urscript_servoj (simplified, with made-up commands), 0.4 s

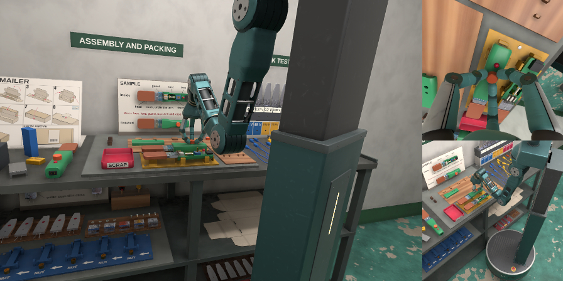R joints 16 7 124 -12 -92 -165, 425 -122 80, 1 0 -100, -82 58 0, 22, tips 0 -20 151, 16 9 151, -17 10 151. Torso joints 666. Base. Camera -313 537 357, 67 -70 -27, -70 -71 8
servoj([0.2796, 0.1238, 2.1603, -0.2116, -1.6099, -2.8844])
rq_move(218)
set_thumb([0.000, -0.020, 0.151])
set_index([0.016, 0.009, 0.151])
set_middle([-0.017, 0.010, 0.151])
set_torso([0.666])
set_base([0.000, 0.000, 0.0000])

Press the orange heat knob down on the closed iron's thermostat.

servoj([0.2777, 0.1392, 2.1895, -0.2134, -1.6536, -2.8924])
rq_move(207)
set_thumb([0.000, -0.022, 0.152])
set_index([0.019, 0.011, 0.152])
set_middle([-0.019, 0.011, 0.152])
set_base([0.000, 0.000, -0.0002])
